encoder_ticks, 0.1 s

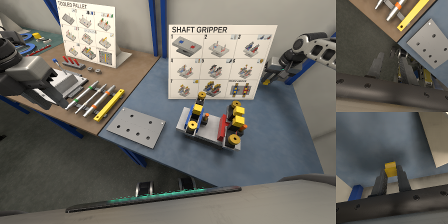R joints 80 61 -89 52 85 -66 21, 537 -564 44, 24 -14 -96, 46 89 -1, 21. L joints 100 72 -86 124 -79 100 -126, 345 284 186, 0 0 -100, 2 -100 0, 36. Torso joints 387. Base. Head -6 54. Camera 112 -7 430, 58 -6 -81, -10 -100 0
2954,2740,1035,2642,3012,1300,2283,21,3189,2867,1073,3460,1145,3183,616,36,387,0,0,2048,1983,2667

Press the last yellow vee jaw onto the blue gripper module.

2997,2841,1041,2833,2967,1241,2380,0,3190,2868,1073,3460,1145,3183,616,36,387,0,0,2048,1983,2665
